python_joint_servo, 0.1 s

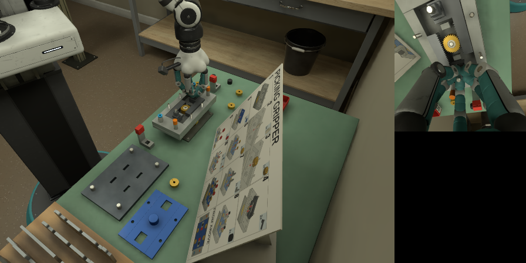R joints -56 41 99 -6 37 -69, 389 454 88, 7 0 -100, -63 78 -5, 6, tips 0 -11 146, 10 -3 145, 7 8 145, -7 9 146, -12 -4 147. Torso joints 775. Base. Camera 961 76 636, -56 38 -73, 58 82 -2
arm.servo_j([-0.970, 0.724, 1.736, -0.101, 0.645, -1.201])
arm.gripper.move(0.006)
arm.move_thumb(0.000, -0.011, 0.146)
arm.move_index(0.010, -0.003, 0.145)
arm.move_middle(0.007, 0.008, 0.145)
arm.move_ring(-0.007, 0.009, 0.146)
arm.move_little(-0.012, -0.004, 0.147)
torso.move(0.775)
base.move(0.000, 0.000, 0.000)

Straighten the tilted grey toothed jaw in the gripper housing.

arm.servo_j([-0.970, 0.729, 1.735, -0.105, 0.641, -1.197])
arm.gripper.move(0.022)
arm.move_thumb(0.000, 0.014, 0.127)
arm.move_index(-0.018, 0.001, 0.124)
arm.move_middle(-0.015, -0.012, 0.123)
arm.move_ring(0.012, -0.020, 0.117)
arm.move_little(0.023, 0.008, 0.115)
